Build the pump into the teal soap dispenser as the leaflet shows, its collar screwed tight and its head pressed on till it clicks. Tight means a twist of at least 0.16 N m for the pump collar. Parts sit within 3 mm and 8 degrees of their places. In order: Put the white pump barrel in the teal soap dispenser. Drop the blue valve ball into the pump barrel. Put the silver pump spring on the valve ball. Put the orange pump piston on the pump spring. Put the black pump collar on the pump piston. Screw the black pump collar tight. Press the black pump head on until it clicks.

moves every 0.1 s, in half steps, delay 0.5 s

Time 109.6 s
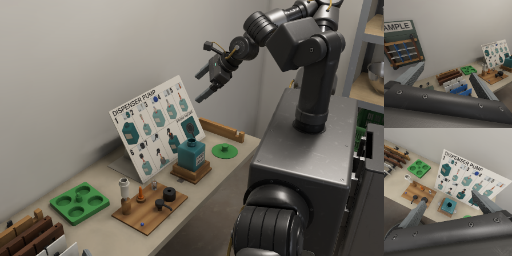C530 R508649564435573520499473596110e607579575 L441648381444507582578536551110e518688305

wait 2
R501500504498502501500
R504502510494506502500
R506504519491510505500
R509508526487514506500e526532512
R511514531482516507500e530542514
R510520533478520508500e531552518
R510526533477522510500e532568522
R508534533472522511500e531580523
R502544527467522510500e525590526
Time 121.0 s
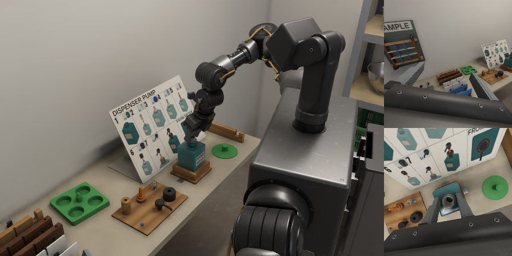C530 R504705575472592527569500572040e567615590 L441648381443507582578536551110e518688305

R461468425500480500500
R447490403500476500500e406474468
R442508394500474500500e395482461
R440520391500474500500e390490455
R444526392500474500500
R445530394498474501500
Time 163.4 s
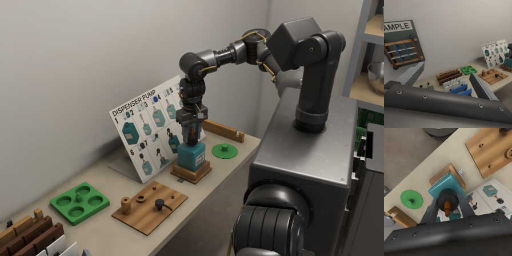C530 R505707574500600500416500446045e560620589 L441648381444507582578536551110e518688305

R500500500500410500500
R500500500500382500500
R502500499500376500500e497488497
R500500500500376500500
R500498500500376500500
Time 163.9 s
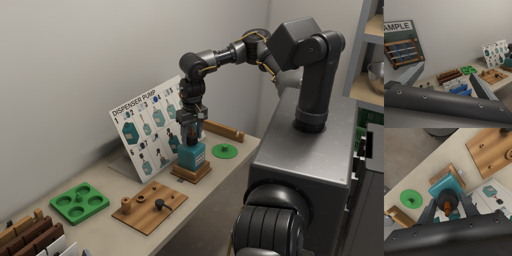C530 R505707574500600500421500439056e560619589 L441648381443507582578536551110e518688305

R500500500500376500500e499488498
R500500500500374500500
R500500500500376500500
R500500500500374500500
R500500500500376500500
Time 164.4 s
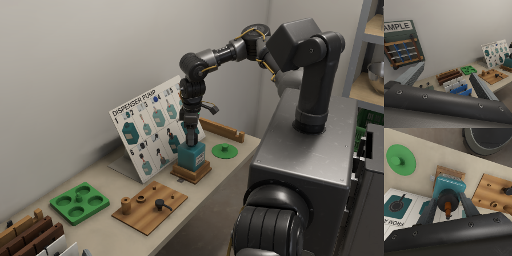C530 R505707574500600500510500401056e559616588 L441648381443507582578536551110e517689305

R500500500501376502500
R500498500501376502500
R500500500500374500500e497488497
R500500500500376500500
R500500500500376500500
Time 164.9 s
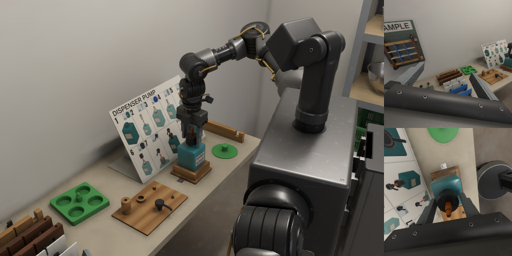C530 R505707574500600499592500460056e559614588 L441648381444507582578536551110e518688305

R500498500500376500500
R500500500500374500500e501504502
R500500500500376500500
R501500502500376500500
R500500500500376500500
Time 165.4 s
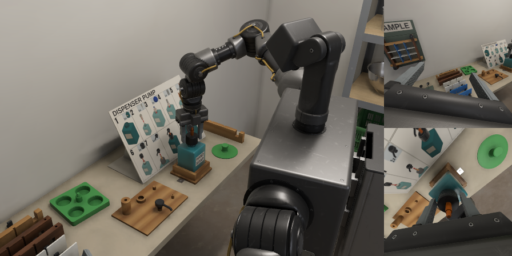C530 R504707574500600500587500550056e558612587 L441648381443507582578536551110e517689305

R500500500500376500500
R502500499500376500500e503508503
R500500500500382500500
R500500500500420500500
hold
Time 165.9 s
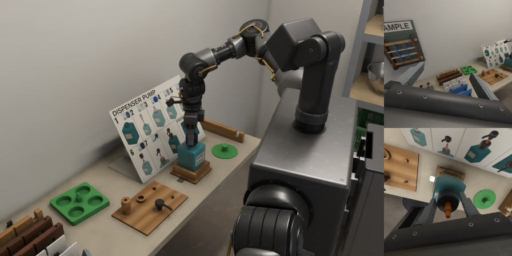C530 R504707574500600500489500599056e558611587 L441648381444507582578536551110e517688305

hold
hold
hold
R501500502500500500482
hold
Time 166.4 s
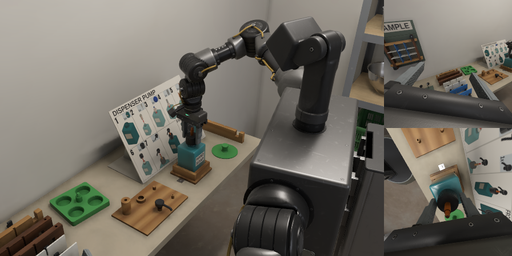C530 R504707574500600500423500564056e558612587 L441648381444507582578536551110e518688305

hold
hold
hold
hold
R500500500500526500500
R500500500500570500504
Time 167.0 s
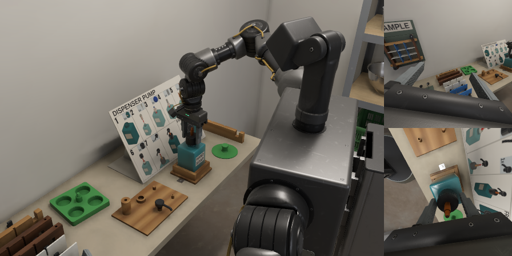C530 R505707574500600500423500564046e558612587 L441648381444507582578536551110e518688305

R500500500500606500500
R500500500500620500500e505508503
R500500500500626500500
R500500500500626500500
R500500500500626500500
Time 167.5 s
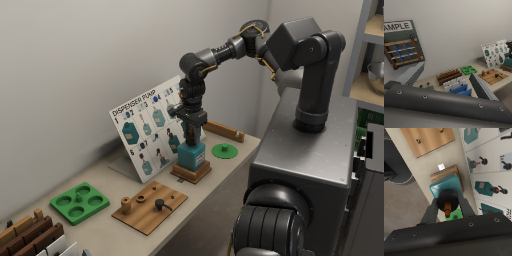C530 R505707574500600500437500578045e558613588 L441648381444507582578536551110e518688305

R500500500500626500500e501508502
R500500500500626500500
R500500500500624500500
R500500500500624500500
R500500500500624500500e500500500
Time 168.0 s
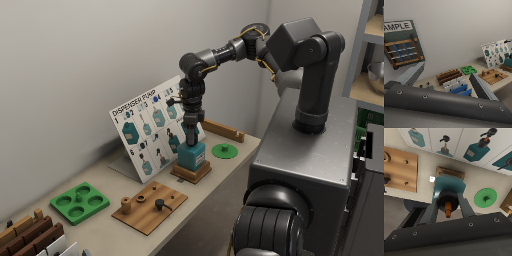C530 R505707574500600500524500597045e559615588 L441648381443507582578536551110e518688305

R500500500500626500500e499490498
R500500500500626500500
R500500500500624500500e500500500
R500500500500624500500
R500500500500624500500e500498500
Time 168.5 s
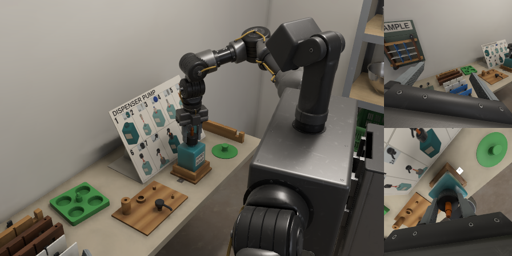C530 R505707574500600499598500518045e560618589 L441648381444507582578536551110e517688305

R500500500500626500500e499494498
R500500500500626500500
R500500500500626500500
R500500500500626500500e501508502
R500500500500626500500
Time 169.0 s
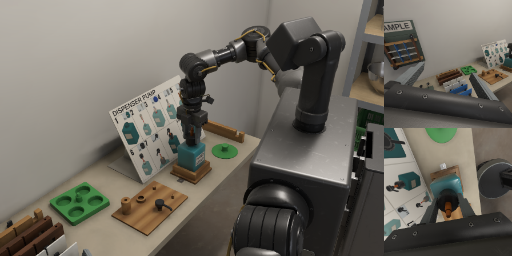C530 R505707574500600500565500424045e560618589 L441648381444507582578536551110e518688305

R500500500500624500500
R500500500500624500500e500506500
R500500500500600500500
R500500500500556500500
hold
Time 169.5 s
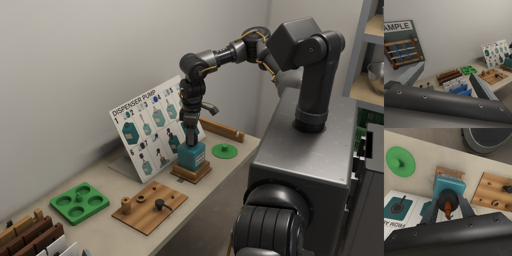C530 R505707574500600500466500406045e560618589 L442648381444507582578536551110e518688305

hold
hold
R500500500500500500511
hold
hold
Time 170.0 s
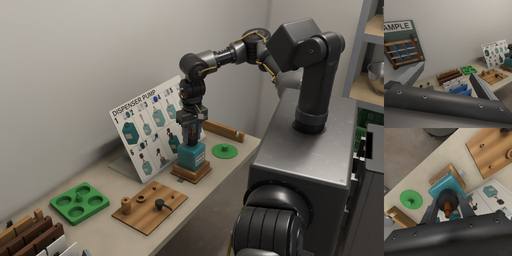C530 R505708574500600500415500447045e560619589 L441648381443507582578536551110e517689305

hold
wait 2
R500500500500474500500e495488497
R500500500500430500500
R500498500500392500500e493482495
R502500499500378500500
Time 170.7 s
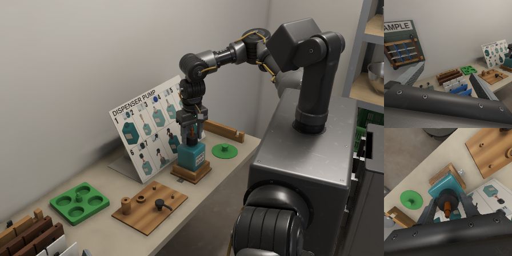C530 R505708574500600500415500447056e560619589 L441648381444507582578536551110e517689305

R500500500500374500500
R500500500500376500500e497488497
R500500500500376500500
R500498500500376500500
R500500500500374500500
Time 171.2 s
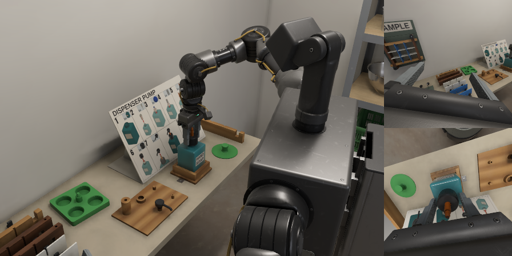C530 R504707574500600500460500408056e559617588 L441648381444507582578536551110e518688305

R500500500500376500500
R500500500500376500500
R500500500500376500500
R500500500500376500500e497484497
R500500500501374502500
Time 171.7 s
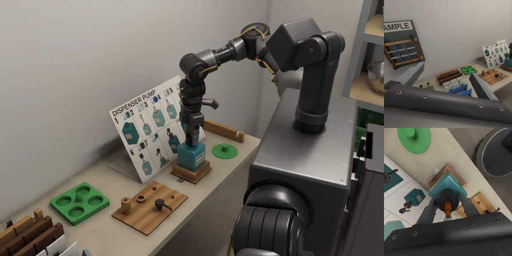C530 R505707574500600500559500420056e559615588 L441648381443507582578536551110e517688305

R500498500501376502500
R500498500500376500500
R500500500500376500500
R500500500500376500500e501506502
R500500500500376500500
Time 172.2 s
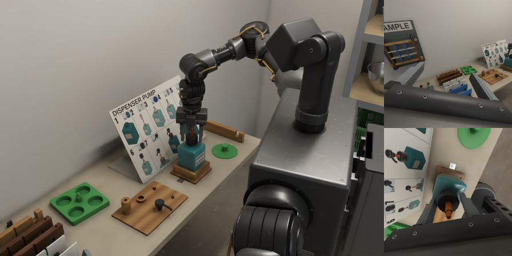C530 R505708574500600500599500511056e558612587 L441648381443507582578536551110e517688305

R501500502500376500500
R501500502500374500500
R500500500500374500500e501504502
R500500500500376500500
R500500500500376500500
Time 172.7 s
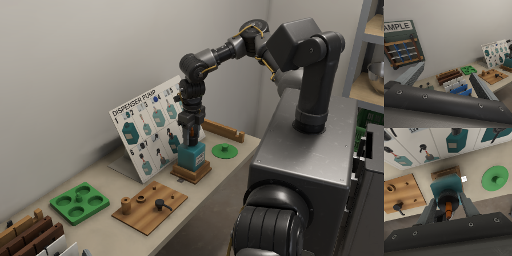C530 R504708574500600500541500591056e558612587 L441648381444507582578536551110e517689305

R500500500500376500500
R500500500500376500500
R500500500500376500500e501506502
R500500500500376500500
R500500500500402500500
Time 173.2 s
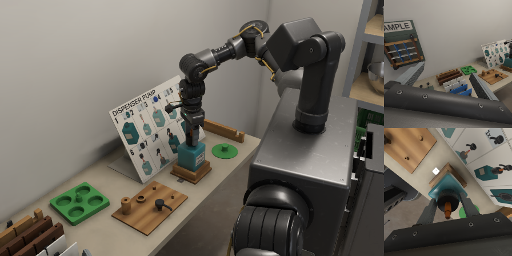C530 R505708574500600500441500581056e558612587 L441648381444507582578536551110e517688305

R500500500500444500500
hold
hold
hold
R500498500500502500482
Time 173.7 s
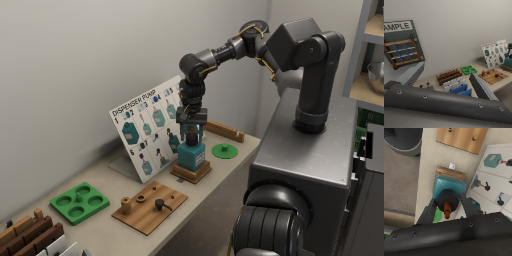C530 R504708574500600500400500494056e558612587 L441648381444507582578536551110e518688305

hold
hold
R500500500
hold
R500500500500510500500
R500500500500528500504
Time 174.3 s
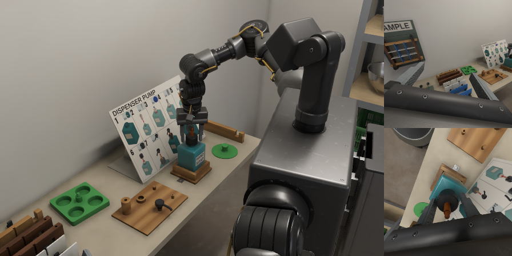C530 R505708574500600500401500486055e558612587 L441648381444507582578536551110e518688305

R500500500500564500500
R500500500500598500500
R500500500500620500500
R500500500500624500500e501508502
R500500500500624500500
R500500500500624500500
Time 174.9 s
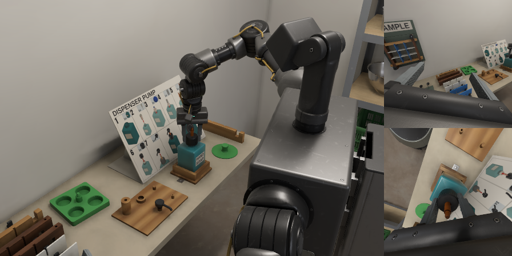C530 R505708574500600500400500494045e558613587 L441648381444507582578536551110e518688305

R500500500500624500500
R500500500500624500500e501508502
R500500500500624500500
R500500500500626500500
R500500500500626500500e501508502
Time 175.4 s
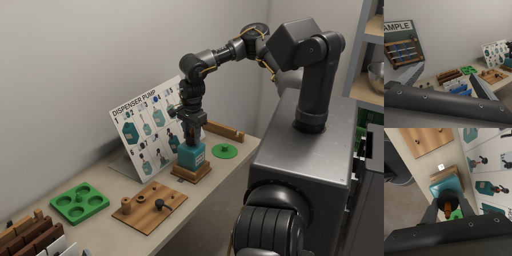C530 R505708574500600500444500583045e559616588 L441648381443507582578536551110e517688305

R500500500500622500500e499492498
R500500500500610500500
R500500500500596500500e499494498
R500500500500580500500
R500500500500566500500
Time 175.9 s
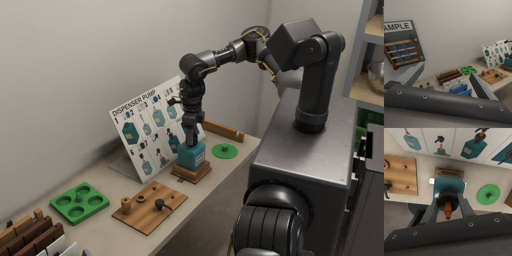C530 R505708574500600500544500590045e559618589 L441648381444507582578536551110e518688305

R500500500500550500500
R500500500500538500500
R500500500500522500500
hold
hold
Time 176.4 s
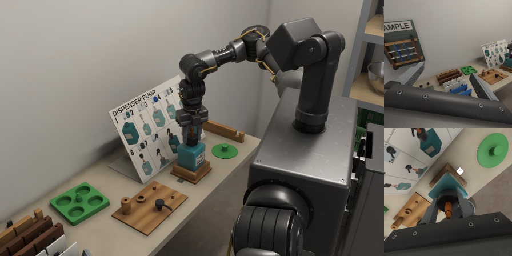C530 R505708574500600500594500534045e559617589 L441648381444507582578536551110e518688305

hold
R500500500500504500514
hold
hold
hold
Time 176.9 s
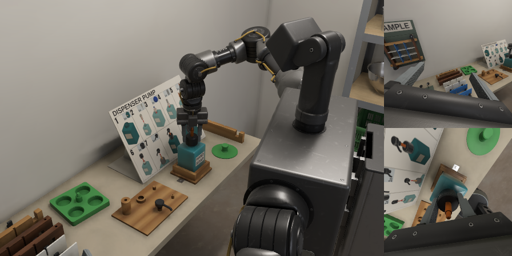C530 R505708574500600500600500509045e559618589 L441648381444507582578536551110e518688305

R500486500
R500460500e505466496
R499432498503496500500e508444493
R499412498506486500500e504424486
R493416485508478501500e496430483
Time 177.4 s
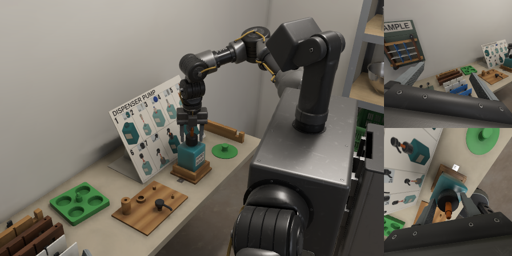C530 R505708574500600500600500507059e559618589 L441648381444507582578536551110e518688305

R482436460510472502500e475444477
R471472436511468501500e452466475
R459506419513464502500e428484469
R454534410514462504500e415498466
R455548409512460505500e412508462
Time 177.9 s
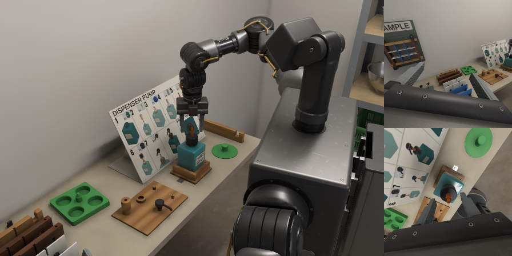C530 R504693573499600503599501515059e560605586 L442648381444507582578536551110e518688305

R457554410512460508500
R461556415512460508500
R459560416511462509500
R459564419511462509500
R459566419509462511500
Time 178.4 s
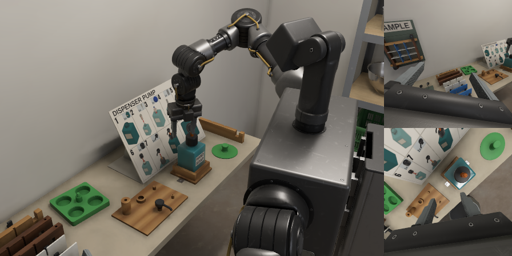C530 R496693557495599512592500540059e548601581 L441648381443507582578536551110e518688305

R460568421509462511500
R462570422508462512500
R464574425508462512500
R470570438508466512500
R480560459505474509500
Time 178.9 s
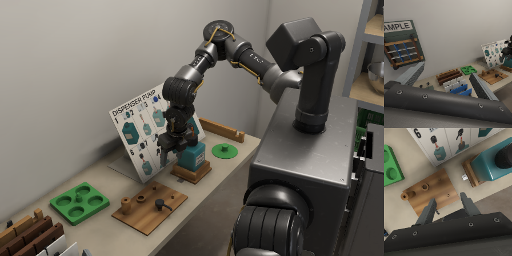C530 R485709534482597518571500570059e522611567 L441648381443507582578536551110e517688305

R490540482502484506500
hold
R500504500
hold
hold
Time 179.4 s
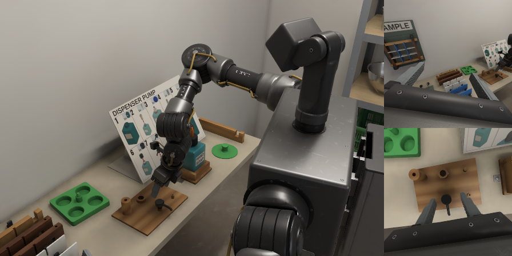C530 R477726518469593517548500588059e509626555 L441648381443507582578536551110e518688305

R498514501500500500497
R500526503
R501536502
R500532500
R500524500
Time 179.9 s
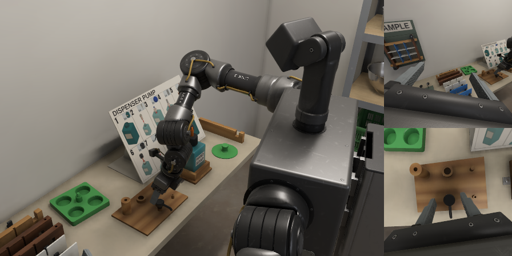C530 R476728517467593517545500589059e509628555 L441648381444507582578536551110e518688305

R500512500
hold
hold
hold
R500500500500500500466
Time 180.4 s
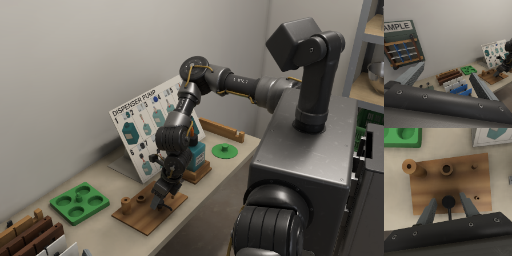C530 R476735518467593517545500589056e509633555 L441648381443507582578536551110e518688305

hold
hold
hold
hold
hold
R501484502
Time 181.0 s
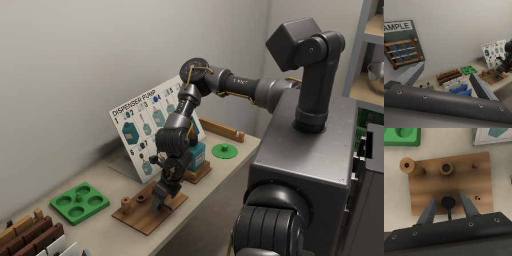C530 R476736518467593517545500589043e509634555 L441648381444507582578536551110e518688305

R503456503
R507426518
R518410540
R530404562e556414555
R537406576
R541414587
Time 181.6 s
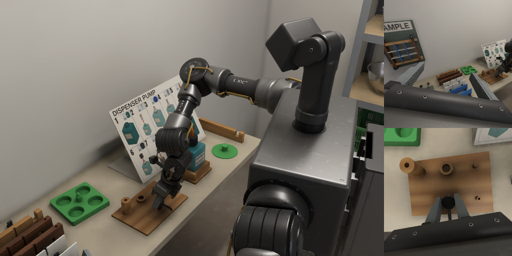C530 R476734518467593516545500589030e510632556 L441648381444507582578536551110e518688305

R542418588
R542422591
R544424594
R546432595e629470557
R547434597e633476549
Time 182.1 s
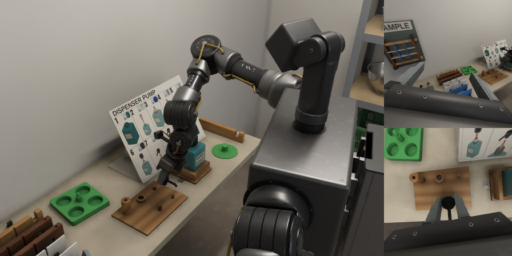C530 R482712530467593516545500589030e524614569 L441648381444507582578536551110e517689305

R547440600
R547448603
R543468592
R534496573
R521514545
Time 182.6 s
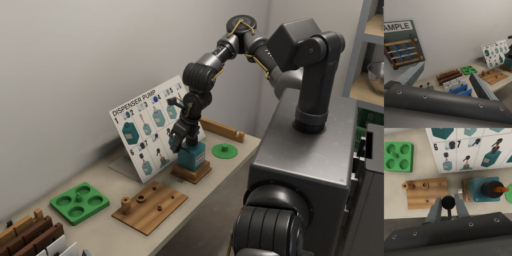C530 R493694552467593516545501589030e555605585 L441648381444507582578536551110e518688305

R507514520
R500506506
hold
hold
hold
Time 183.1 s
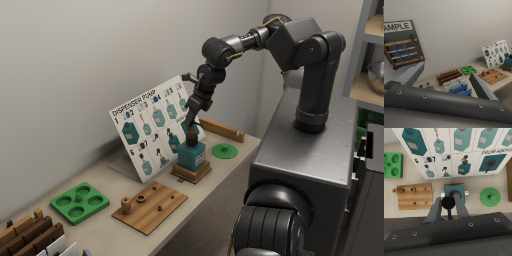C530 R503686573467593516545501589030e578609590 L442647381444507582578536551110e518688305

hold
R500510500500502500500
R502518499500504500500
R502522499500504500500
R500520500
